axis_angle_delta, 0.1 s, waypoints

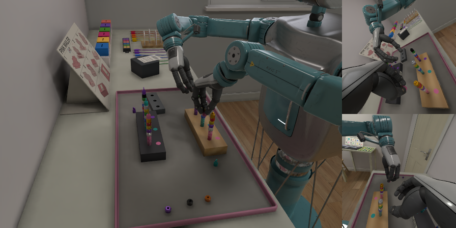R 481 -29 183, -45 24 -86, 47 88 0, 28, tips 15 26 125, 24 68 125, 6 68 125. L 463 94 164, 1 1 -100, -53 85 0, 1, tips 16 -39 123, 24 -55 126, 6 -55 125. Base. Camera 686 693 547, -17 -83 -54, -98 18 3

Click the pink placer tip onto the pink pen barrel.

right position: 0.0 0.0 0.0; rotation: 0.62 0.78 -0.01 0.6; gripper: 2.7; thumb: 0.0 0.0 -0.1; index: 0.0 0.0 0.0; middle: 0.0 0.0 0.0
left position: -2.9 -1.0 0.8; rotation: 0.00 0.08 -1.00 5.1; gripper: 0.0; thumb: 0.1 -0.5 -0.2; index: -0.1 0.3 -0.1; middle: 0.0 0.1 -0.1
base: 0.1 0.0 0.0
